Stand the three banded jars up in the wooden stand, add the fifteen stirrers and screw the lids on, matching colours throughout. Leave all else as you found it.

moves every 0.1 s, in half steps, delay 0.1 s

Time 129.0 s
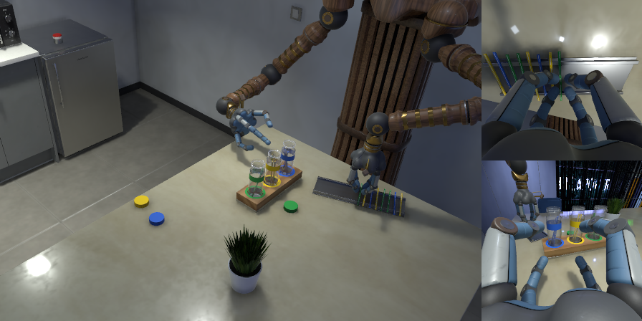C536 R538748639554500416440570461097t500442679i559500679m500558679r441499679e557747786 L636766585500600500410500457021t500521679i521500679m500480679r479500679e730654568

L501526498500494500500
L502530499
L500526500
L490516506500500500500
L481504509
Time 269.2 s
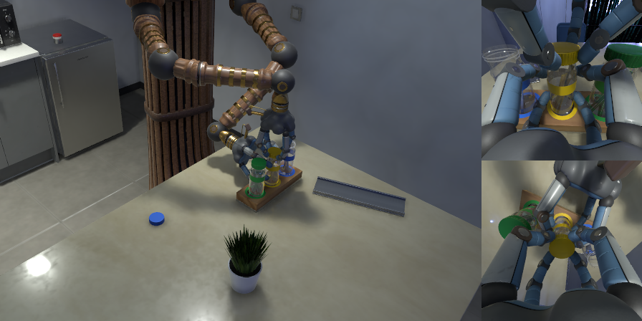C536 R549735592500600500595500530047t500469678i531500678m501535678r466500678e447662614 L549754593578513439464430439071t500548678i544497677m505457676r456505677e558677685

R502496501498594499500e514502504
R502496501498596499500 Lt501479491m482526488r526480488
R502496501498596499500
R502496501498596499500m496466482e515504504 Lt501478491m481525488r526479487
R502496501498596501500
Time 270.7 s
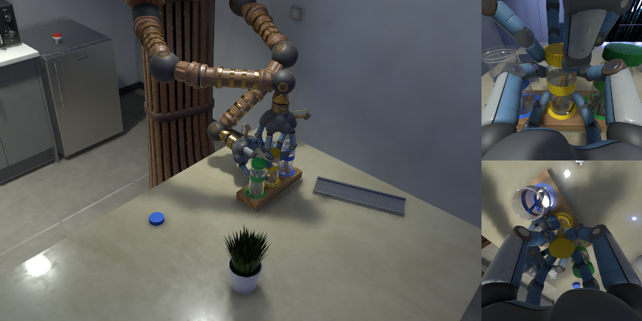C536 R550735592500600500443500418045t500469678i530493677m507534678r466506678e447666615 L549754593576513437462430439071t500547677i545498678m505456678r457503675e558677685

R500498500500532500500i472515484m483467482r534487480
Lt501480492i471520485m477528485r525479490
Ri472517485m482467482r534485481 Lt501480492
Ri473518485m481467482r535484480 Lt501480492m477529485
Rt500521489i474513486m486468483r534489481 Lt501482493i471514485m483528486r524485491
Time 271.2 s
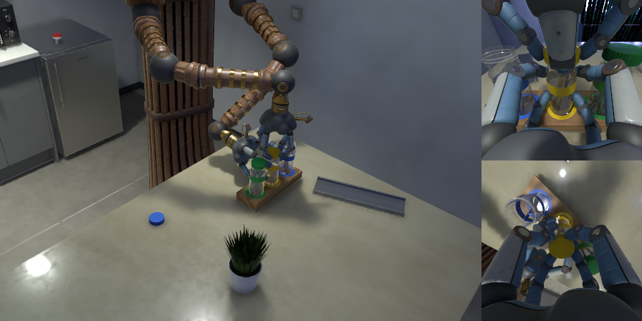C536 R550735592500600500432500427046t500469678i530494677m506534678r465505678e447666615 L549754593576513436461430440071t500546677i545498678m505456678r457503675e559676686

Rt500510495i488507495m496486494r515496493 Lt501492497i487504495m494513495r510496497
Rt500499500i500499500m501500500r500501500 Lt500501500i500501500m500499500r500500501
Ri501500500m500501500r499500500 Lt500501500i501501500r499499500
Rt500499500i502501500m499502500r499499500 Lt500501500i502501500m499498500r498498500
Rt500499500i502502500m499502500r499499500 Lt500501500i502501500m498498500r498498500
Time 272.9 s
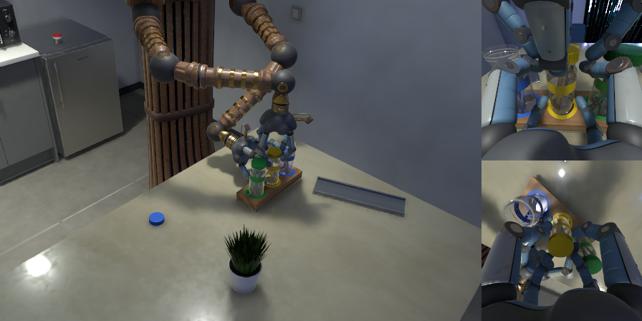C536 R549734592500600500429500429067t500456679i543500678m500543678r456500679e447666615 L548754594578513438463430439097t500558679i558500679m501441679r441500679e557678685

R488462497498496499500 L468498529
R472450490500488500500e483472493 L451496543
R446446477500480500500e460468487 L438494554498500501500
R421450463500472500500 L433490559495500503500
R401468453502466501500 L444484556487500509500
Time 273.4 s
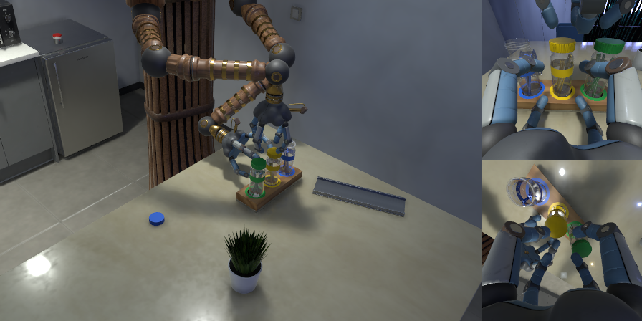C536 R539723587500600499440499420067t500456679i543500678m500543678r456500679e436659611 L535753605577513438464428440097t500558679i558500679m501441679r441500679e554679684

R390486446502464501500e415498486 L465480547479500517500e503506503
R384500445499462502500e412502489 L495480536471500523500e527506513
R384508445499462502500e413506494 L520480526463500530500e551510526
R386516445501462502500e416514498 L536484522460500533500e562514533
R388522446502462501500e421516502 L540486521462500535500e561512535
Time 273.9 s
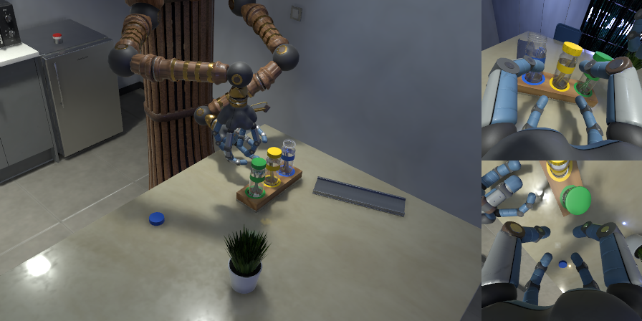C536 R504724569500600500477500403067t500456679i543500678m500543678r456500679e410660609 L535748614573513433486407467097t500558679i558500679m501441679r441500679e564681689

R386528445500462500500e424518507 L538492520462502535500e562518539
R386532445499462502500e427518510 L536494520462502535500
R388540448499462502500e435522512 L538498522462502535500
R392546449500462500500e443526512 L539500523464502536500
R395554450500462500500e449526513 L538506520464502536500
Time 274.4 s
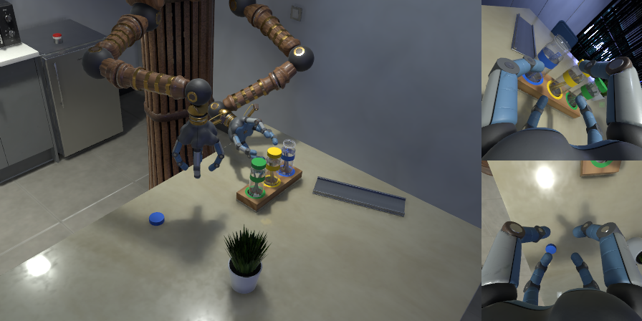C536 R476733555501600500509500400067t500456679i543500678m500543678r456500679e387665612 L544747618568513428517402498097t500558679i558500679m501441679r441500679e581687701

R401564453499460502500 L536510520465502538500
R410574458498460501500 L536512520465502538500
R419586462498462499500 L536516520467502539500
R435588471498466499500e489542510 L530520518470502536500
R454584480499470502500e505536505 L525518515473502532500
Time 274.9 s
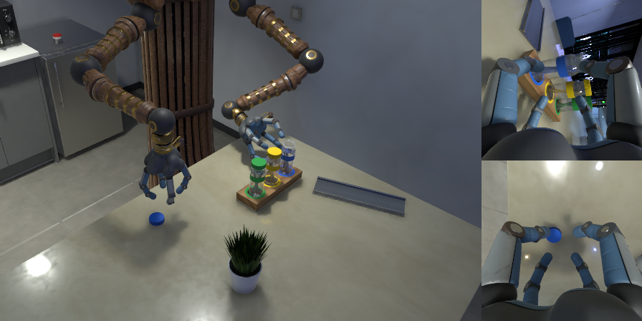C536 R453755543501600501544500410067t500456679i543500678m500543678r456500679e377675616 L553751622562513423551418527097t500558679i558500679m501441679r441500679e593696718

R470566488498476501500e510528501 L518514511479502525500
R485546496498484501500e513524499 L512510509485502517500
R494520500498492499500 L507504506
L503500505498500501500
hold
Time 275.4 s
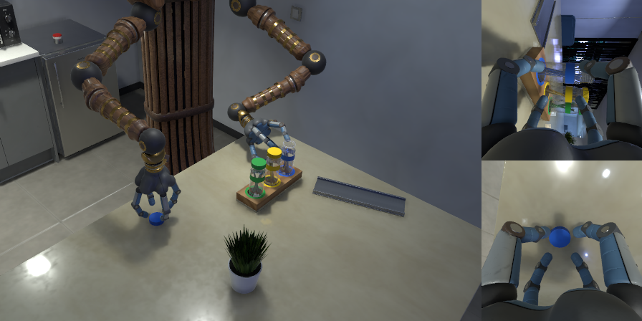C536 R448767541501600500556500417067t500456679i543500678m500543678r456500679e377680617 L555754624559512420562430535097t500558679i558500679m501441679r441500679e597700724

hold
R501498502
hold
hold
L501498502
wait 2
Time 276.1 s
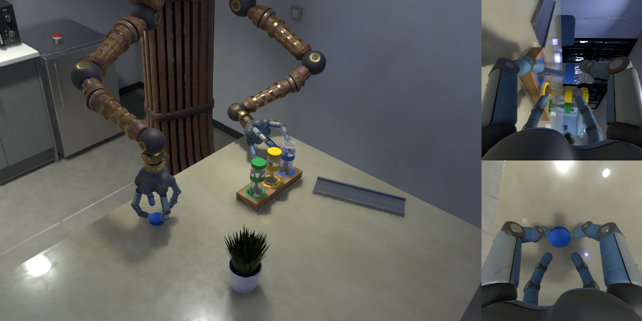C536 R448767540501600500556500417067t500456679i543500678m500543678r456500679e377680617 L555754624559512420562430536097t500558679i558500679m501441679r441500679e597700724

R499506504499500502500
R495518503
R495530503 L501500502
R495536503
R499530504
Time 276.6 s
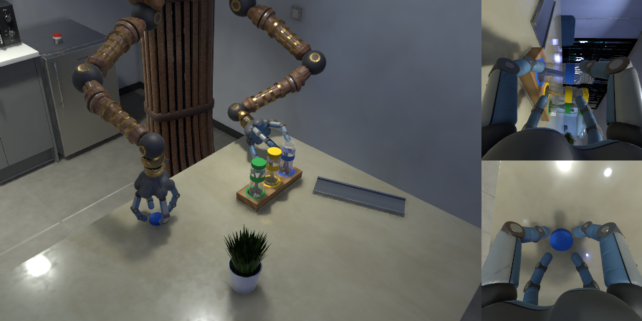C536 R447774540500600500556500417067t500456679i543500678m500543678r456500679e378684618 L556754623559512420562430536097t500558679i558500679m501441679r441500679e597700724

R501518504
R501506504
hold
hold
Rt500502500i498500500m500498500r502500500
R499498502t500508500i493500500m500493500r508500500
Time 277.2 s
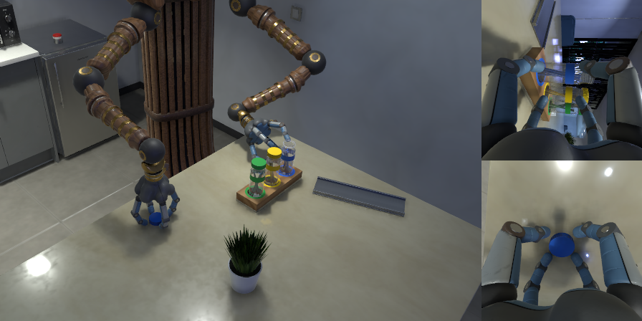C536 R447776541500600500556500417067t500457679i543500678m500543678r456500679e378686618 L555754624559512420562430536097t500558679i558500679m501441679r441500679e597700724

Rt500511500i489500500m500489500r511500500
Rt500511500i489500500m500489500r511500500
hold
Rt500507496i489500495m500488495r511500495
Rt500516491i477500487m500476487r523500487
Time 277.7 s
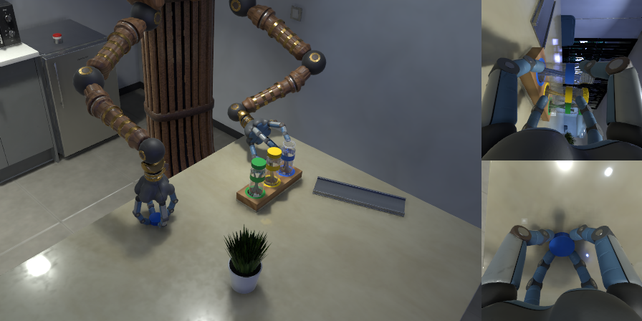C536 R447776540500600500556500417050t500466680i535500680m500535680r466500680e378686618 L555754624559512420562430536097t500558679i558500679m501441679r441500679e597700724

Rt500522487i468500481m500467480r532500481
Rr530501482
Ri470500483m501469483r530501483
hold
Ri470499483
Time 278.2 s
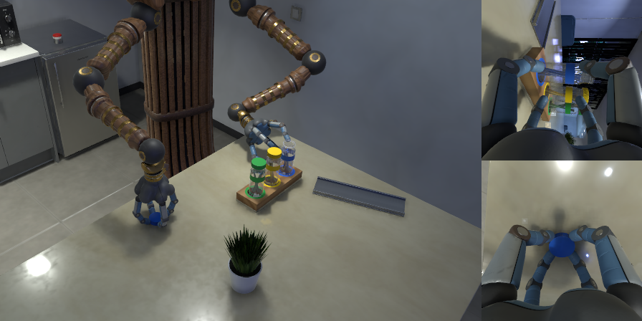C536 R447776540500600500556500417047t500467678i533500678m500533678r467499677e378686618 L555754624559512420562430536097t500558679i558500679m501441679r441500679e597700724

hold
R501494504
R501486504
R503474505500498500500e508486494
R508450508500492500500e504468491
R515426512500486500500
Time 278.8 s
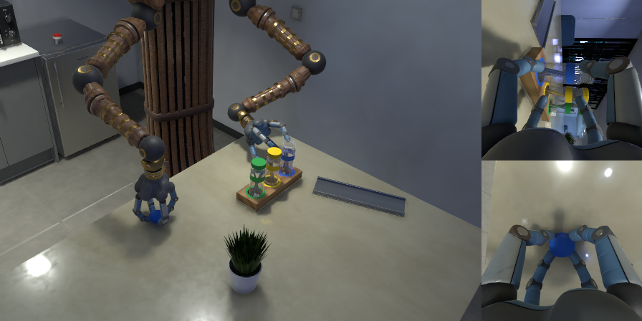C536 R448770541500600500558500418047t500467678i533500678m500533678r467499677e377682617 L555754623559512420562430536097t500558679i558500679m501441679r441500679e597700724

R530408520500478500500r529502484
R546398529500470500500
R564402540502466501500e527452484
R578410548502466501500e538450481
R589422555500466500500e546460481
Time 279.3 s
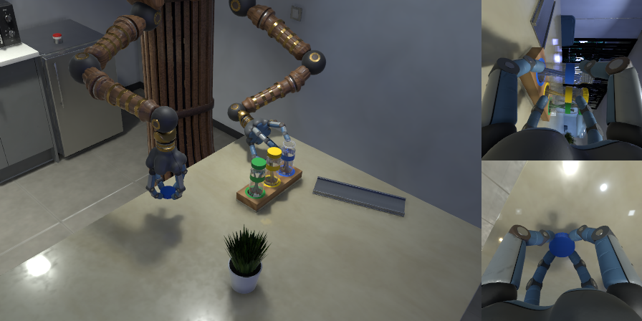C536 R464743550500600499580500440047t500467678i533500678m500534678r467500677e379669614 L555754624559512421562430536097t500558679i558500679m501441679r441500679e597700724

R596430558500464500500e557470482
R600440561502464501500e565470482
R601448564502464501500e573476482
R605452565500464500500e572482486
R607456565500466500500e582482487
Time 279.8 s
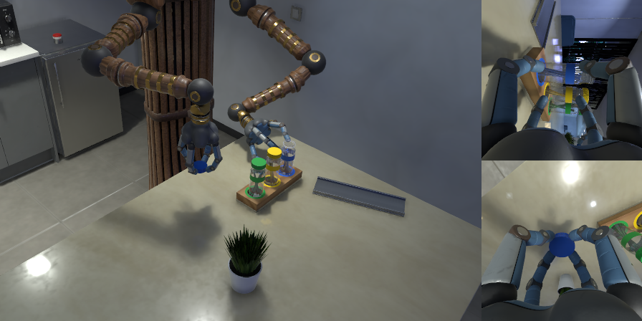C536 R489729565500600499594500467047t500467678i533500678m500534678r467500677e394660610 L556754623559512420562430536097t500558679i558500679m501441679r441500679e596700724

R606464567502466501500e587486490 Le501496498
R609464566502464499500e589486492
R608470568501464498500e594490496
R608476568500466500500e599490501
R608476568500466500500e602488506
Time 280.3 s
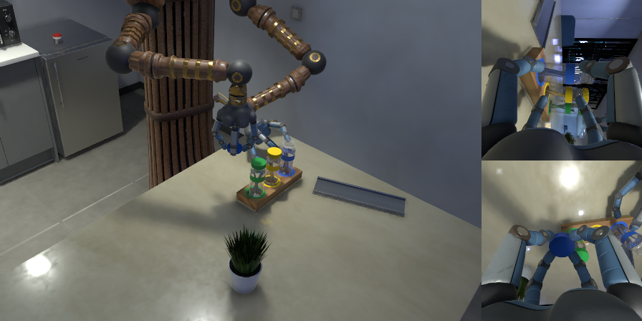C536 R518721583499600500600501500047t500467678i533500678m500534678r467500677e417656609 L556754623560512421562430536097t500558679i558500679m501441679r441500679e596699724

R610482568500464500500e607492512
R610486568501464498500e607500516
R610488568501464498500e608498522
R608500568499466498500e606500528
R603508564499466498500
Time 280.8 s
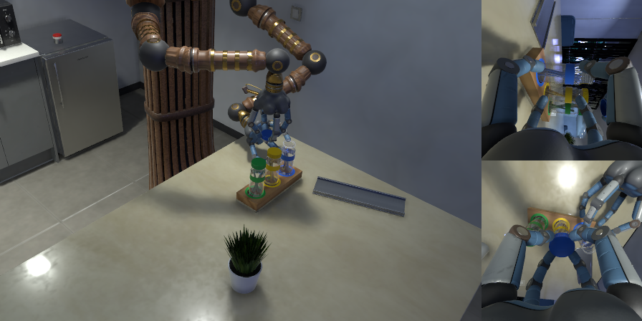C536 R552719602499600500593501536047t500467678i533500678m500534678r467500677e445654614 L556754624559512420562430536097t500558679i558500679m501441679r441500679e596700724

R587522556500470500500
R567532545500478500500
R542540530499486498500
R521536516499492498500e522518512
R505526505499496498500
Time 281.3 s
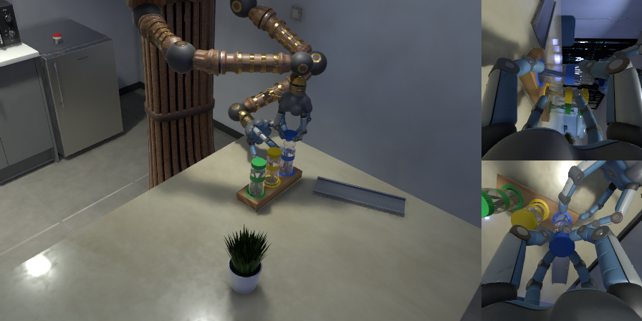C536 R566728611499600500586501551047t500467678i533500678m500534678r467500677e461659620 L556754624559512420562430536097t500558679i558500679m501441679r441500679e597700724

R498516501
Ri469498483m499469483r528502485
hold
hold
hold
hold
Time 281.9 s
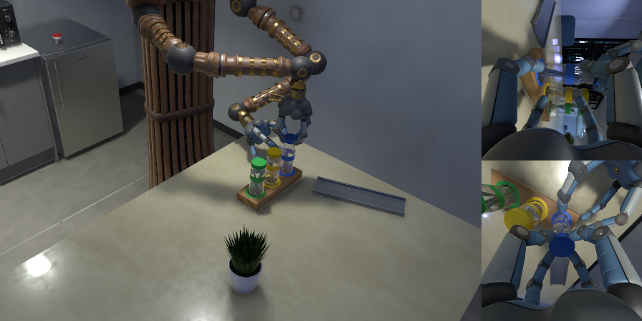C536 R566730611500600500586500551047t500467678i533500678m500533678r467500677e461660620 L556754624559512420562430536097t500558679i558500679m501441679r441500679e597700724

hold
R496498501 L496498501
L494498500
R496498501 L496498501
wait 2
R498502501 L503498495
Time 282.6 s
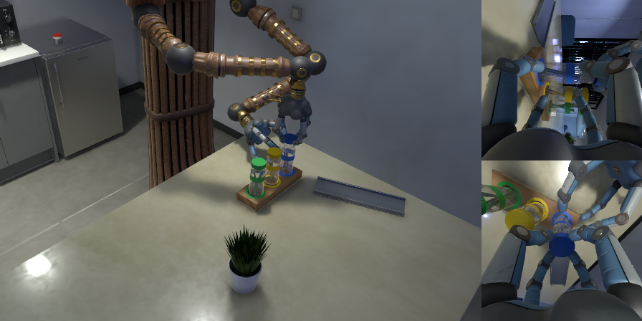C536 R565730610500600500586500551047t500467678i533500678m500533678r467500677e461660620 L555754624559512420562430536097t500558679i558500679m501441679r441500679e596700723

R498506499 L509498488
R498512499 L517498475
R498514501 L523498467
R498514501 L527498462
R498510501 L526498463t500497500i498500500m499503500r502500500e503482495
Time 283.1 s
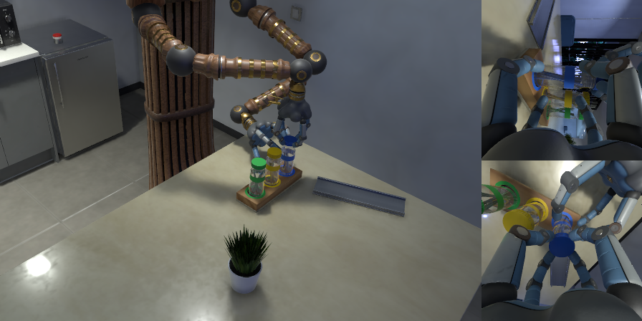C536 R565733610500600500586500551047t500467678i533500678m500533678r467500677e461662620 L561754616560512421562430536097t500558679i558500679m501441679r441500679e597699723

R497504503 L519498474t500495500i495500500m499505500r504500500
L510498484r504500500
L503498495502502501500t500497499i496500499m500504499r505500499
Lt500492498i489500498m500512498r512500498
Lt500501500i500500501m500500501r501500500
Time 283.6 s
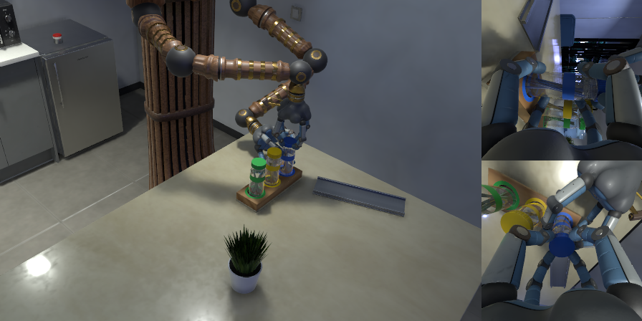C536 R565733610500600500586500551047t500467678i533500678m500534678r467500677e461662620 L564754612559513420562430535084t500551678i551500678m500448678r448500678e597696722

Lt500502501i502500501m500498501r498500501
Lt500500501i499500500m501502499r501500500
Lt500492498i488500497m501513496r512500497
Lt500486496i479500494m501521494r521500494
Lt500486495i479500493m501522493r522501493
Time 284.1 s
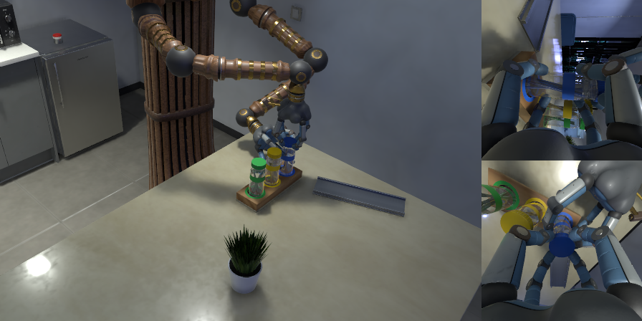C536 R565733610500600500586500551047t500467678i533500678m500534678r467500677e461662620 L564754611559513420562430535077t500549678i546502677m498452677r453497677e597696722

Lt500487496i482498494m502520494r518503494
Li484496495m504518494
Li485495495r517505494
Lr517506494
Li485494495m505518494
R498502501500502500500
R498502501500516500500 Lm506518494r517507494
R498502501500536500500
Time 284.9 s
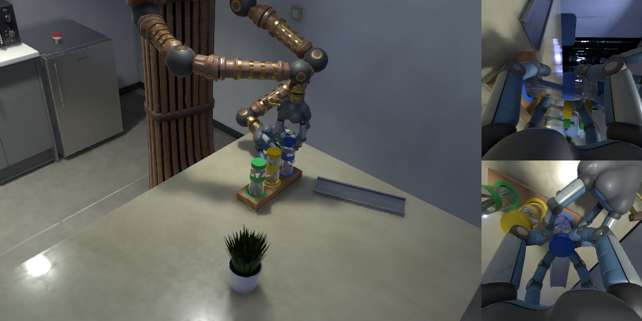C536 R565733610500600500588500547047t500467678i533499678m500534678r467500677e461662620 L564754611559513420562430534075t500548678i545502677m497453677r453497677e597696722

R498502501500562500500e509506504
R498502501500584500500 Li485493495r517508494
R498502501500596500500e509506504
R498502501500598500500 L498498501i485492495m507518494r517509494
R498502501500598500500e507502504
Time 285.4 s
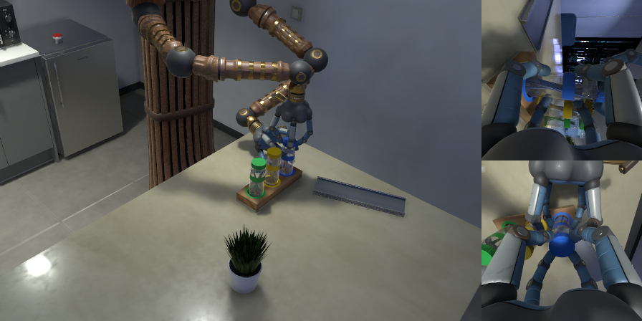C536 R565734610500600500594500465047t500467678i533499678m500533678r467500677e461663620 L564754611559513420562430534075t500548678i545502677m497454677r453498677e597696722

R498502501500598500500
R498502501500596500500 Li485491495m508518494r517510494
R498502501500596500500e509508504
R498502501500598500500
R498500501500598500500e507504504
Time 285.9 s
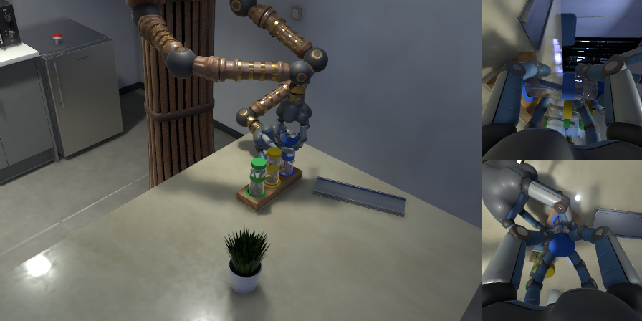C536 R565734610500600500538500407047t500467678i533499678m500533678r467500677e461664620 L564754611559513420562430534075t500549678i545502677m497454677r453498677e597696722

R498500501500596500500 Li485490494m509518494r517511494
R498500501498596499500
R498500501500596500500e509506504
R498500501500596500500 Li485489495r517512494
R498500501500596500500r528501486e509506504
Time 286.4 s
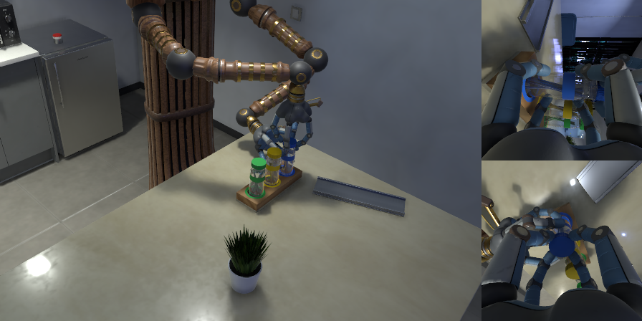C536 R565734610500600500450500413047t500467678i533499678m500533678r467500677e461664620 L564754611559513420562430534075t500549678i545502677m498454677r453498677e597696722

R498500501500596500500
R498500501500590500500e509506504 Li484488494m510517494r517513494
R498500501500568500500
R498500501498542499500
R498500501500520500500
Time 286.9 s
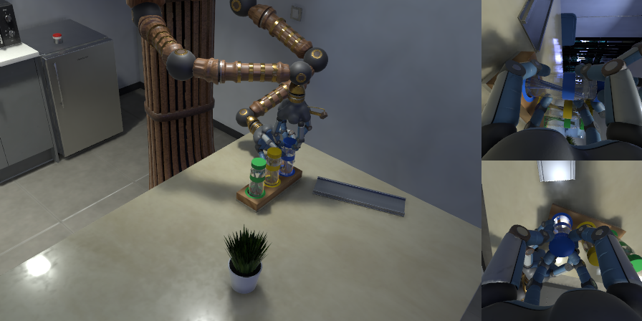C536 R565734610500600500406500466047t500467678i533499678m500533678r467499678e461666620 L564754611559513420562430534075t500549678i545502677m498454677r453499677e597696722

hold
R498500501
Li484487494m511518494
hold
Rt500514493i479499490m499479490r519501491 Lt500492498i490496497m504512497r512504497
Rt500503498i495500498m500495498r505500498 Lt500498499i497498499m502503499r503502499
Rt500499500i501500500m500501500r499500500 Lt500501500i501500500m500499500r499500500
Rt500499500i501500500m500501500r499500500 Lt500501500i502499500m500499500r499501500
Rt500499500i501500500m500501500r498500500 Lt500502500i502499500m501498500r498501500
Rt500498500i502500500m500502500r498500500 Lt500503500i503499500m501498500r498502500
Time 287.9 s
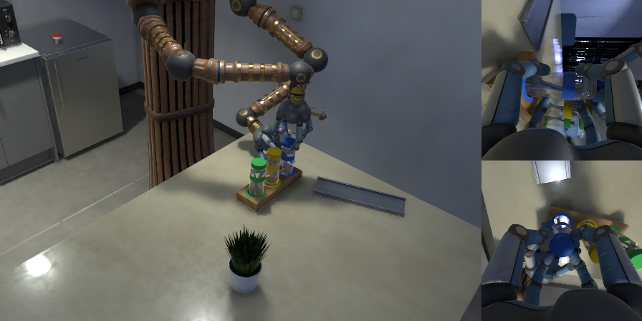C536 R565734610500600500405500469052t500464678i536499678m500536678r465499678e461666620 L564754611559513420562430534080t500551678i547503677m497451678r451497678e597696722

Rt500494500i506500500m500506500r493500500 Lt500507500i509499500m502492500r493502500
Rt500492500i507500500m500507500 Lt500507501i510498501m503490501r491503501
Rt500495501r495501501 Lt500504501m502493501r493502501
Ri503500501m500503501r497501501
R498496501498494499500 Lr499500500
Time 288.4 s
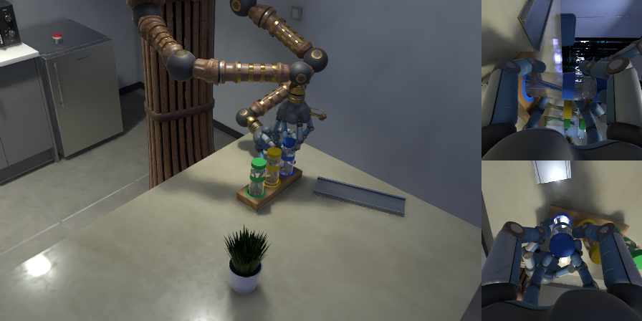C536 R565734610500600500405500469066t500457679i543499678m500543678r458500679e461666620 L564754611559513420562430535096t500558679i557501678m499442679r442500679e597696722

R498494501498480499500
R498494501500460500500
R498496501500436500500e512494503
R498498501500416500500
R497496503500408500500e512496503
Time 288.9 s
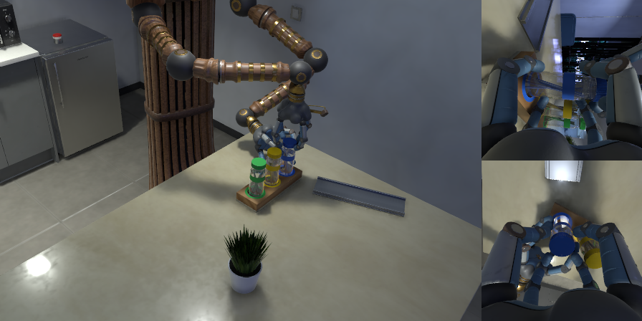C536 R565733610500600500430500429067t500457679i543499679m500543679r457500679e461665620 L564754611559513420562430535096t500558679i558500678m499442679r442500679e597697722

R497498503502408501500
R498498501500408500500e507496504
R498498501500408500500
R498498501500406500500
R497500503500406500500e507502504
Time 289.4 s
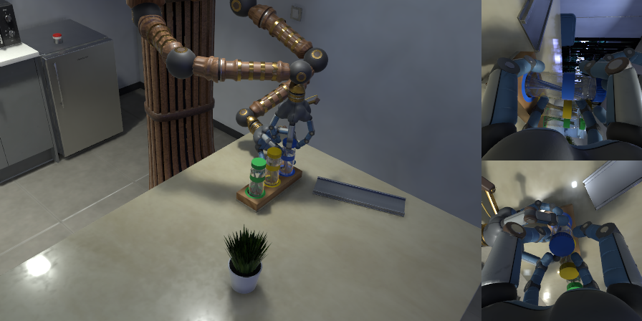C536 R565733610500600500511500401067t500457679i543499679m500543679r457500679e461664620 L564754611559513420562430535096t500558679i558500678m499442679r442500679e597696722

R498498501500408500500
R498498501500408500500e514496504
R498500501502408501500
R498496501500408500500e514498504
R497496503500408500500
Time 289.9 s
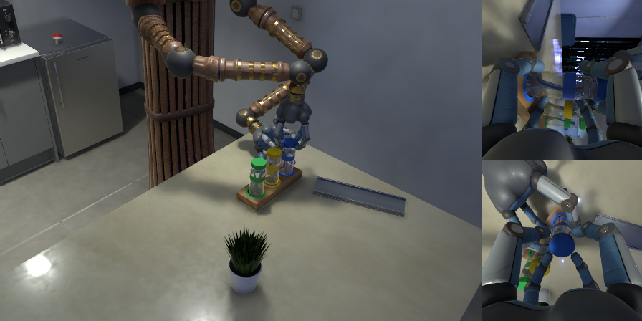C536 R565733610500600500578500438067t500457679i543499679m500543679r457500679e461663620 L564754611559513420562430535096t500558679i558500678m499442679r442500679e597697722

R497498503500408500500e507496504
R498500501500408500500
R499498502500408500500
R499500504500408500500e511504505
R498498501500406500500
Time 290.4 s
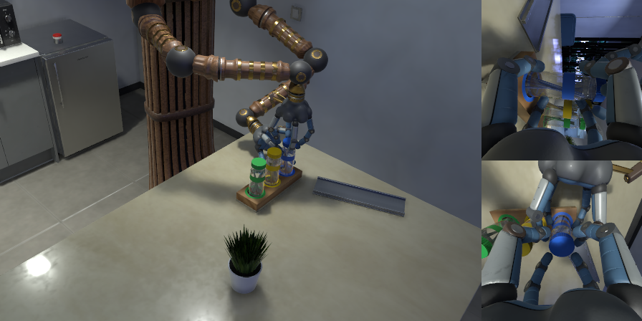C536 R565733610500600500598500521067t500457679i543499679m500543679r457500679e461662620 L564754611559513420562430535096t500558679i558500678m499442679r442500679e597696722

R498498501500406500500e507498504
R498498501500408500500
R498496501500408500500
R497498503500408500500e505498503
R497500503500408500500
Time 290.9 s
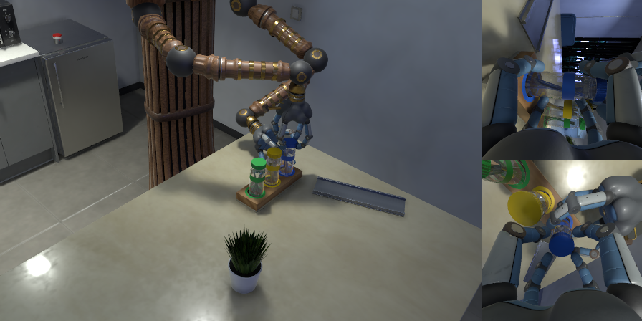C536 R565733610500600500545500589067t500457679i543499679m500543679r457500679e461661620 L564754611559513420562430535096t500558679i558500678m499442679r442500679e597696722

R498498501500408500500
R498498501500408500500e507500504
R498498501500408500500
R497496503500408500500
R497498503500408500500e505502503
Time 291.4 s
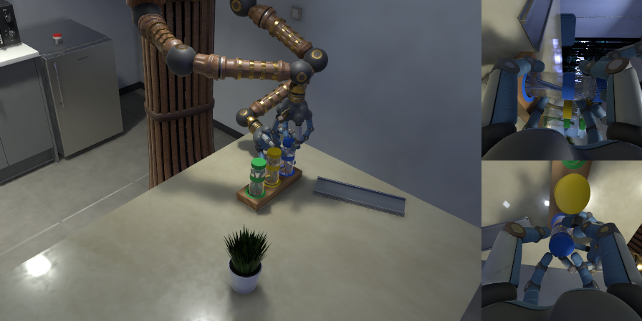C536 R565733610499600500460500592067t500457679i543499679m500543679r457500679e461661620 L564754611559513420562430535096t500558679i558500678m499442679r442500679e597696722

R498498501500406500500
R498500501500416500500e505498503 Lt500497500i497500501m501503500r504500500
R499504502502438501500 Lt500495499i494500499m501506499r507500499
R498502501500460500500 Lt500498500i500499500m500501500r501500500
Li499500500m500501500r501500500
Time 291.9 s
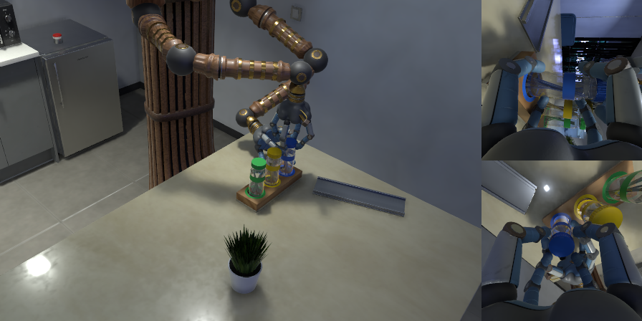C536 R565734610499600500408499539067t500457679i543499679m500543679r457500679e461661620 L564754611559513420562430535089t500554679i554500678m500446678r446500678e597696722

Li501500501
hold
Rt500505500i495501500m500495500r505500500 Lt500495500i496500500m500504500r504500500
Rt500510500i490501500m500489500r510500500 Lt500490500i491500500m500509500r509500500
Rt500512500i488500500m500487500r513500500 Lt500488500i488500500m500511500r511500500
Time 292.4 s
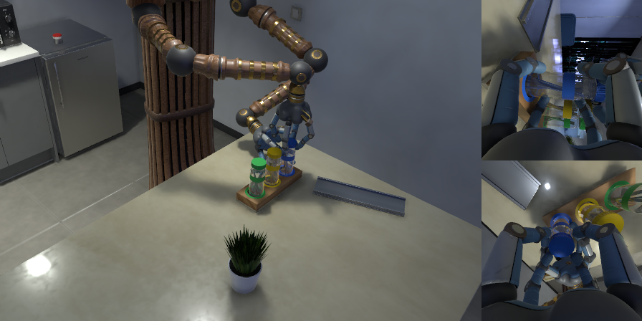C536 R565734610499600499407500538057t500462679i539500679m500539679r461500679e461661620 L564754611559513420562430535083t500551679i552500679m500448679r448500679e597696722

Rm500491500r509500500 Lt500500499i488500500m500499500r499500500
Rt500504497i493500496m500493496r507500496 Lt500496498i496499498m501504498r505501498
Rt500513492i480500489m500481489r520499489 Lt500486495i484499494m501519494r520501494
Rt500522487i469500481m500469481r531499481 Lt500477492i473498488m501532488r533502487
Rt500522488i468500482m500469482r532499482 Lt500474490i468498486m502535486r536502485
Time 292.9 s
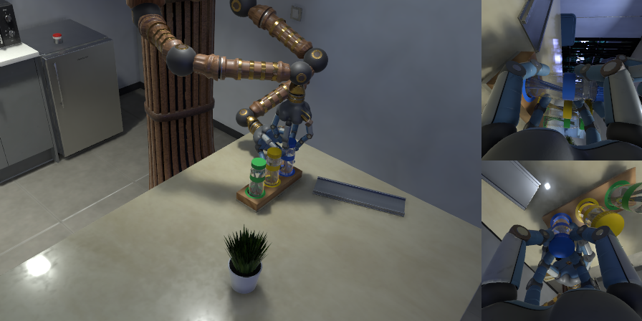C536 R565734610499600500407500538046t500467678i534500678m500533678r467501678e461661620 L564754611559513420562430535072t500546678i543504677m496455677r454496678e597696722

R498496501500504500500 Li470495487m505531487r533505486
R499498502500520500500 Li473493488m508528488r530509487
R499500502500542500500 Lt500476490i474491488m509528488r529512487
R499500502500570500500e505504505 Li474490488m510528488r529513487
R499500502500588500500
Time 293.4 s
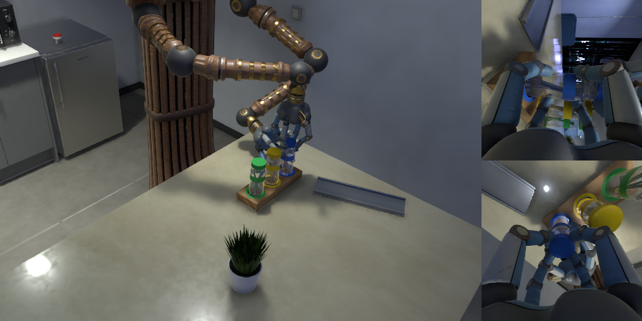C536 R565734610499600500423499564046t500467677i534500678m500533678r467501678e461661620 L564754611559513420563430535069t500546678i542505677m494456677r456494677e597696722

R498498501498594499500e507502504 Li474489488m511528488r529515487
R497500503498596499500
R499498502498596499500e511504505 Li474487488m512528488r529517487
R499498502500596500500
R499498502500596500500e511502505 Li474486488m514528488r529519486
